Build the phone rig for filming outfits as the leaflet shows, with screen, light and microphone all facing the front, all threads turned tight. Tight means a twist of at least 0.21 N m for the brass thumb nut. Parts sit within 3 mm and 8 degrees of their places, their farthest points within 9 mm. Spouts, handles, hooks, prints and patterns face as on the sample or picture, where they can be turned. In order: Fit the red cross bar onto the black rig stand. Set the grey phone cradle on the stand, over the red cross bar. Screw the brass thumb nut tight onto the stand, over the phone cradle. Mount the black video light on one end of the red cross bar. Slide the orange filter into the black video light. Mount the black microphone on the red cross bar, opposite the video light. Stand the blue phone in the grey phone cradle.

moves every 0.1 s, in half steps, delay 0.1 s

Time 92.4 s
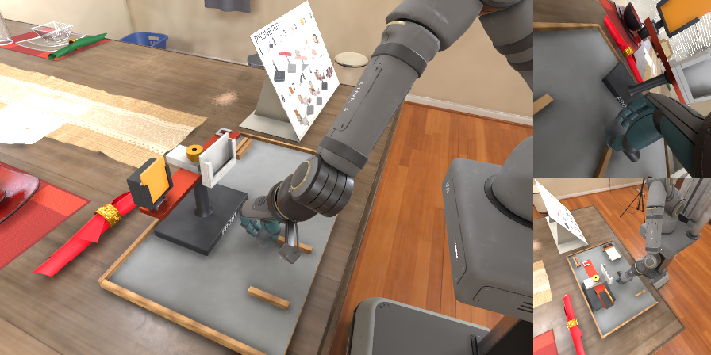C540 R501617351512597519415500552020t513521604i518553605m503554605e564516364

Rt502525491i499483494m500491497
hold
hold
R500488500
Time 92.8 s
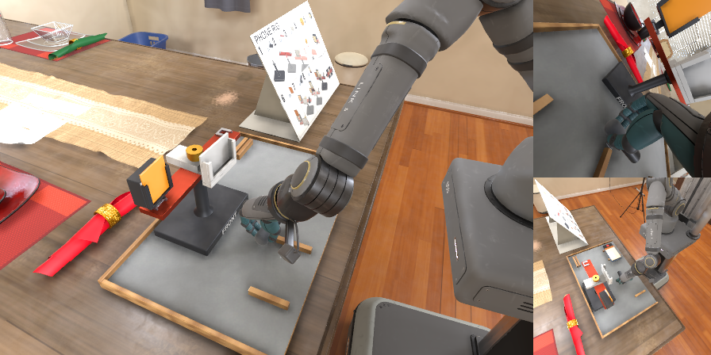C540 R501617351512597519415500552020t513521604i517554605m503554605e564516364

R501472503500498500500e514486509
R506450507500488500500
R515432516500472500500
R525426526500452500500
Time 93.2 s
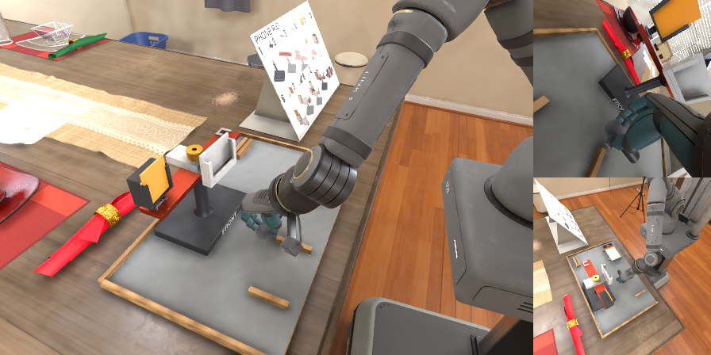C540 R501611351511597520412500548020t513521604i517554605m503554605e569512366

R534430534500438500500
R537438539500428500500
R538446542500424500500
R531452543500428500500
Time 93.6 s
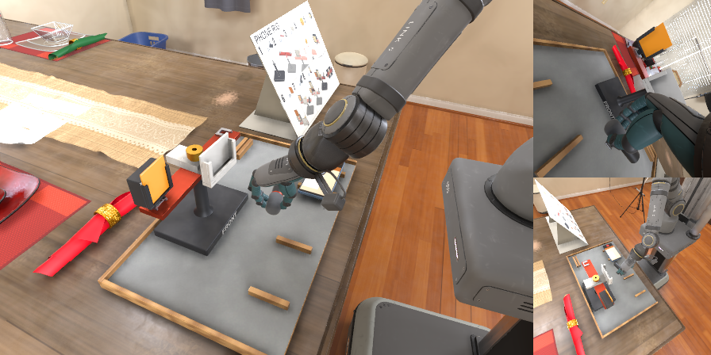C540 R507600357502598522401500512020t513521604i517554605m503554605e585500367

R521460542501436498500
R511466540501442498500e550488527
R499470542500444500500e540512583
R489468547499444502500e542544641
